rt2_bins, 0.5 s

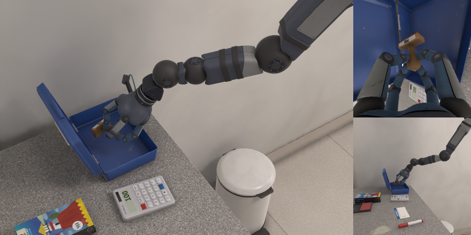R 422 -394 97, 47 -39 -79, -28 78 -56, 26, tips 0 -18 146, 23 0 146, 1 24 146, -17 0 146. Base. Camera 924 397 1100, -48 -50 -72, -72 69 0

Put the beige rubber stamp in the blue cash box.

0 127 119 117 111 133 129 235 128 128 128 128 128 128 128 128 128 128 128 128 128 128 128
